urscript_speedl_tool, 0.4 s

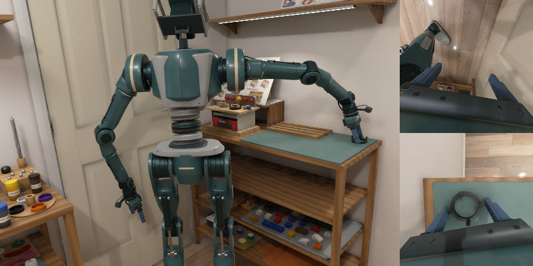R 757 501 1493, 28 94 -18, -56 2 -83, 82. L -383 873 1505, 16 98 12, -62 0 79, 110. Base. Camera 1387, -2 28 96, 100 6 0

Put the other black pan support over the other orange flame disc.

speedl(in_tool([0.000, 0.001, 0.006, 0.00, 0.00, 0.00]), a=5) # right
rq_move(65) # right
speedl(in_tool([0.000, 0.000, 0.000, 0.00, 0.00, 0.00]), a=5) # left
rq_move(0) # left
set_base([0.000, 0.000, 0.000])
